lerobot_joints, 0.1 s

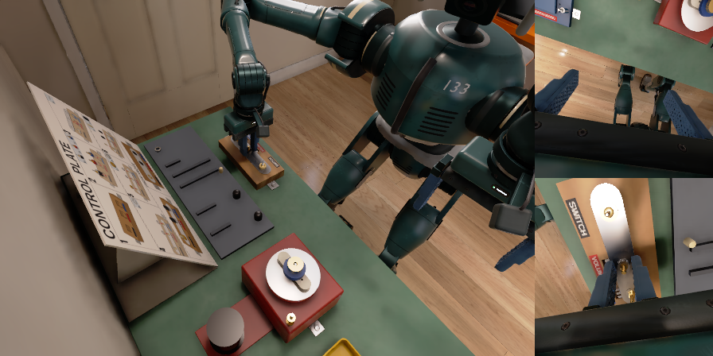R joints 102 64 -104 125 -88 85 156, 368 -255 42, 0 0 -100, 99 -11 0, 21. L joints 149 42 -123 97 -48 97 -135, 403 223 295, 0 0 -100, 0 -100 0, 110. Torso joints 256. Base. Camera 762 209 678, -45 -44 -78, -74 67 5
{"right_j1.pos": 102.0, "right_j2.pos": 64.5, "right_j3.pos": -103.8, "right_j4.pos": 124.5, "right_j5.pos": -87.6, "right_j6.pos": 84.9, "right_j7.pos": 155.7, "right_grip.pos": 19, "left_j1.pos": 149.1, "left_j2.pos": 41.8, "left_j3.pos": -122.8, "left_j4.pos": 97.2, "left_j5.pos": -48.4, "left_j6.pos": 96.9, "left_j7.pos": -134.7, "left_grip.pos": 100, "t1.pos": 255.8, "forward.pos": 0.0, "left.pos": 0.0, "turn_left.pos": 0.0}

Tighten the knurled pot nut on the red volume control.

{"right_j1.pos": 101.9, "right_j2.pos": 64.5, "right_j3.pos": -103.7, "right_j4.pos": 124.5, "right_j5.pos": -87.6, "right_j6.pos": 84.9, "right_j7.pos": 154.2, "right_grip.pos": 27, "left_j1.pos": 149.1, "left_j2.pos": 41.8, "left_j3.pos": -122.8, "left_j4.pos": 97.2, "left_j5.pos": -48.4, "left_j6.pos": 96.9, "left_j7.pos": -134.7, "left_grip.pos": 100, "t1.pos": 255.8, "forward.pos": 0.0, "left.pos": 0.0, "turn_left.pos": 0.0}
